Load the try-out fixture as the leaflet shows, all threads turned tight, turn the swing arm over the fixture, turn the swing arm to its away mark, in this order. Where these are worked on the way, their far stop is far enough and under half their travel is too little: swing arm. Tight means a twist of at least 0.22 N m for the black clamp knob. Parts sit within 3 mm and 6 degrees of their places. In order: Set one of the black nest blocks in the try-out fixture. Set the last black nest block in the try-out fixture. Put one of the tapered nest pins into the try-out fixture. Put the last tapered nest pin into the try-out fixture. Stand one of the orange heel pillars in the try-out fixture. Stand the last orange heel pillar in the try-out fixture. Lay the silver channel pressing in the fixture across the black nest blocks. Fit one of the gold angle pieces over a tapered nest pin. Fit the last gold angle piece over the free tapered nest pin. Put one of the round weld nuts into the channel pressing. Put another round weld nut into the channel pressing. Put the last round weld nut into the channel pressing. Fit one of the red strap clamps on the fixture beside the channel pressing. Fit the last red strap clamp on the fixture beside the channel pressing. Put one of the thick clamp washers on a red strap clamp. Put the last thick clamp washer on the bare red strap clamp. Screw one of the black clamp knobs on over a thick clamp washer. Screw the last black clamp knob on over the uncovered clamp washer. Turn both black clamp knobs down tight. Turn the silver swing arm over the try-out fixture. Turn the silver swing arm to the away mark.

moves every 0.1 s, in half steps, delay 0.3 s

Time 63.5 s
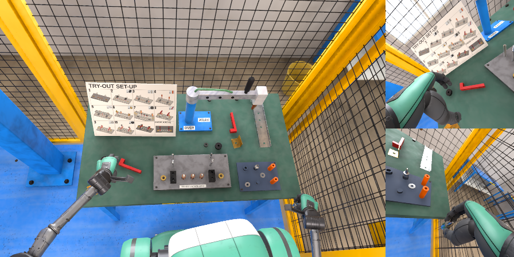C564 R647810305498600502543499590012t515533624i523562626m507559625r490543556l478542551e626760199 L444790332500600500508500400068t515494624i524412625m506411625r490460566l478461560e404719236

hold
hold
hold
hold
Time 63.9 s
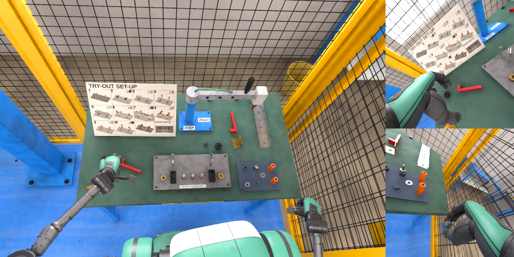C564 R648809304499600502545499590012t515533624i523562626m507559625r490543556l478542551e627760196 L446791333501600500506500400068t515494624i524412625m506411625r490460566l478461560e406719238

hold
hold
R458508533e482546529
R415512563498502499500e482574557
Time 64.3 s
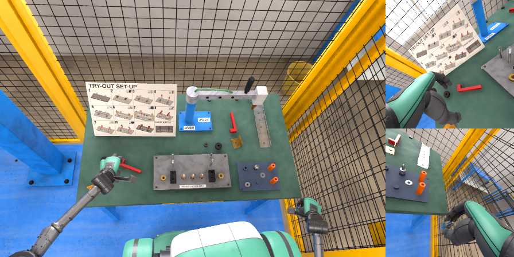C564 R649809303499600502544499590012t515533624i523562626m507559625r490543556l478542551e628760196 L446790333501600500506500400068t515494624i524412625m506411625r490460566l478461560e406719237

R397510573
R395510569
R393508562499500502500
R389506554499498502500
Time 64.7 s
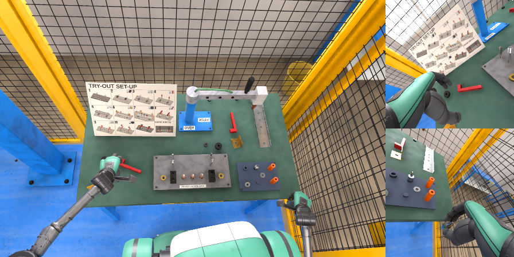C564 R637811312499600501545499589012t515533624i523562626m507559625r490543556l478542551e625768202 L446790333501600500506500400068t515494624i524412625m506411625r490460566l478461560e406719237

R385502546
R383498542500498503500
R385494540
R383494542500498500500
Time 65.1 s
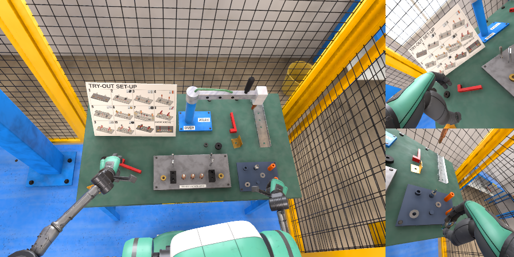C564 R609811325499600500544500590012t515533624i523562626m507559625r490543556l478542551e622782222 L446791333501600500506500400068t515494624i524412625m506411625r490460566l478461560e406719237

R385494543
R386496542502498501500e441524579
R390502540e446516572
R404510535e455508564
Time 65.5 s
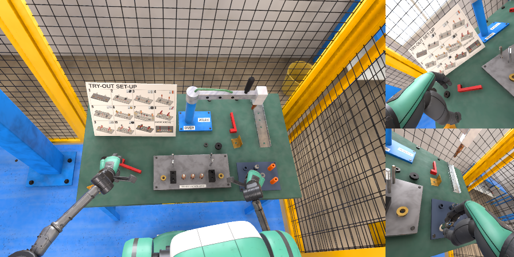C564 R587810333500600500543500590012t515533624i523562626m507559625r490543556l478542551e614788234 L446791333501600500506500400068t515494624i524412625m506411625r490460566l478461560e406719237

R435520522e471502536
R468528510e486500511
R487524503
R497512500502500501500
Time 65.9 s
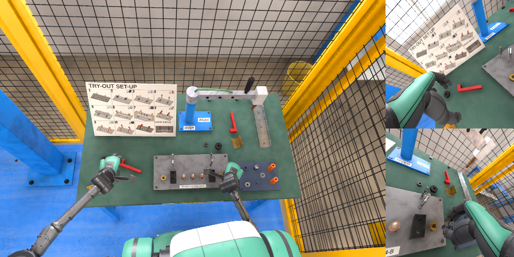C564 R564811341500600501543499590012t515533624i523562626m507559625r490543556l478542551e601792251 L446791333501600500506500400068t515494624i524412625m506411625r490460566l478461560e406719237

R500504500
hold
hold
hold
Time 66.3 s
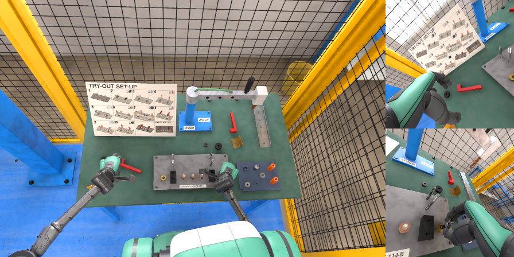C564 R562814342499600501543499590012t515533624i523562626m507559625r490543556l478542551e600792251 L446791333501600500506500400068t515494624i524412625m506411625r490460566l478461560e406719237

hold
R503502500
hold
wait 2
R503506500501500498500
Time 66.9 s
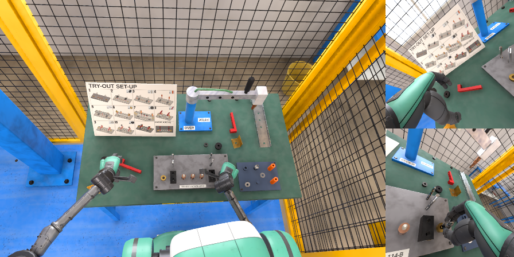C564 R563814342499600501543499590012t515533624i523562626m507559625r490543556l478542551e600792251 L446791333501600500506500400068t515494624i524412625m506411625r490460566l478461560e406719237

R503508503501500496500
R502510501
R500512500
R500512500
R500510500
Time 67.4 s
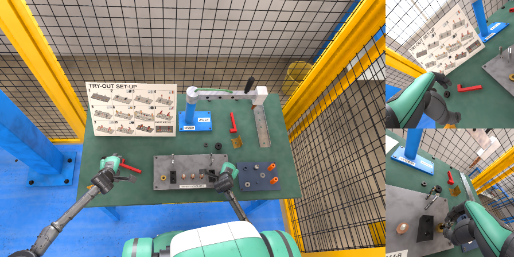C564 R563814342501600502543498590012t515533624i523562626m507559625r490543556l478542551e601792251 L446791333501600500506500400068t515494624i524412625m506411625r490460566l478461560e406719237

R501512498
R501512498
hold
hold
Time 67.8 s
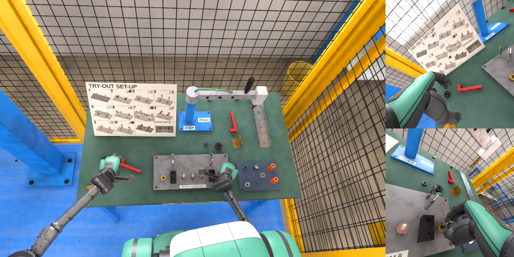C564 R563816342501600502543498590012t515533624i523562625m507559625r490543556l478542551e601792251 L446791333501600500506500400068t515494624i524412625m506411625r490460566l478461560e406719237

R501504498
R501496498
R502494501
hold
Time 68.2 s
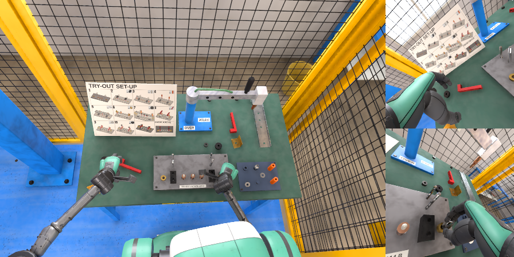C564 R563816342501600502543498590012t516533624i523562625m507559625r490543556l478542551e601792250 L446791333501600500506500400068t515494624i524412625m506411625r490460566l478461560e406719237

R500498500
hold
hold
hold
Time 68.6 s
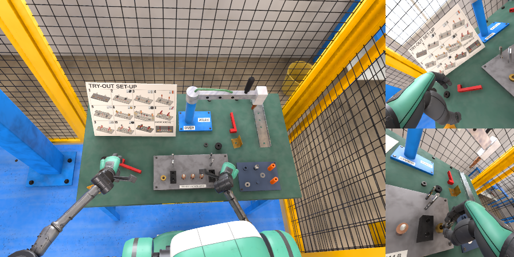C564 R563815342501600502543498590012t516533624i523562626m507559625r490543556l478542551e600792251 L446791333501600500506500400068t515494624i524412625m506411625r490460566l478461560e406719237

R498506499502500501500
R498510499500500503500
R498512499
R500512500
R500510500
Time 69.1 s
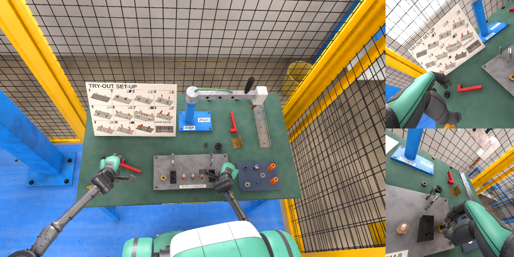C564 R563815342500600502543498590012t516533624i523562626m507559625r490543556l478542551e600792250 L446791333501600500506500400068t515494624i524412625m506411625r490460566l478461560e406719237

Rt501510497i499492497m499497499
hold
hold
R501506498
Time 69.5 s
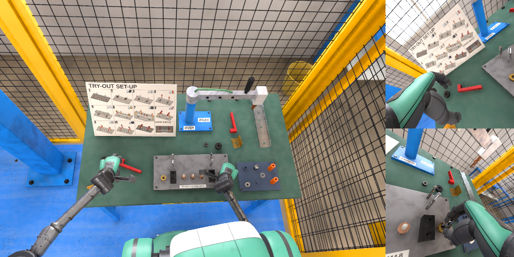C564 R563816342500600502543498590012t516533624i523562626m507559625r490543556l478542551e600792250 L446791333501600500506500400068t515494624i524412625m506411625r490460566l478461560e406719237

R501502498
R503502500
R504502501
R503504503t501508498i499493498m500498499
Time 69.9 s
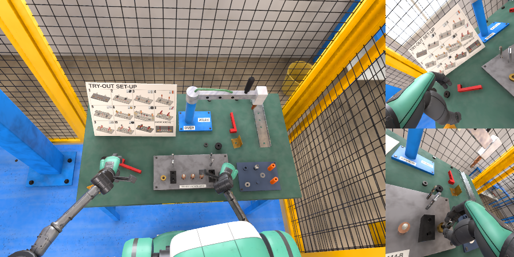C564 R563816342500600502543498590012t515533624i524562625m506559625r490543556l478542551e600792250 L446791333501600500506500400068t515494624i524412625m506411625r490460566l478461560e406719237

R500504503t500506498i499494498m500499499
hold
R497504503
R496502502t501507499i499495499
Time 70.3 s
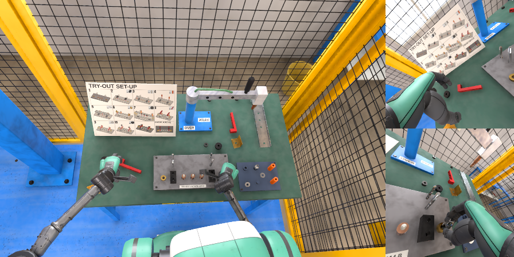C564 R563816342500600502543498590012t515533624i524562625m506559625r490543556l478542551e601792250 L446791333501600500506500400068t515494624i524412625m506411625r490460566l478461560e406719237

R496502499
R497502497
R498502496
R499502494
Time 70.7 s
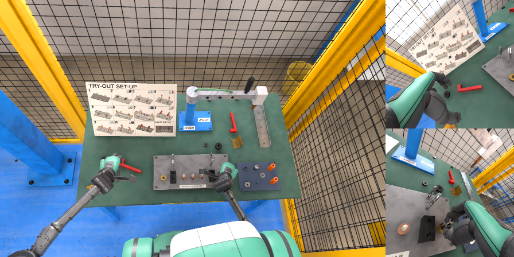C564 R562816343500600502543498590013t514533624i524561625m506559625r490543556l478542551e600792251 L446791333501600500506500400068t515494624i524412625m506411625r490460566l478461560e406719237

R501502496
R503502497
R504502498
R504502498
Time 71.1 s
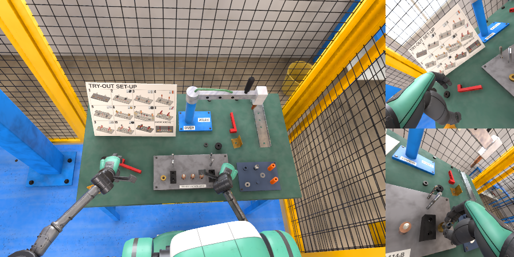C564 R562816342500600502543498590013t514533624i524562625m506560625r490543556l478542551e600792250 L446791333501600500506500400068t515494624i524412625m506411625r490460566l478461560e406719237

R506502499
R504502501t502507498i499494498
R503504503
R499504502
